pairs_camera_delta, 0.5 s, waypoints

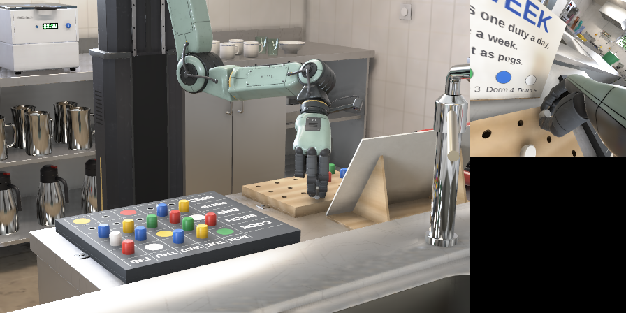R 185 70 1743, -1 97 24, -18 24 -95, 13, tips 19 38 148, 31 70 150, 8 70 149, -13 49 74. Camera 511, 1 -97 -24

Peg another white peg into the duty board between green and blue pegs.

position x=-20 y=-46 z=-20 grip=-13 thumb thumb_x=+2 thumb_y=+16 thumb_z=-5 index index_x=-1 index_y=-9 index_z=-3 middle middle_x=+0 middle_y=-7 middle_z=-3 ring ring_x=+0 ring_y=+2 ring_z=-6
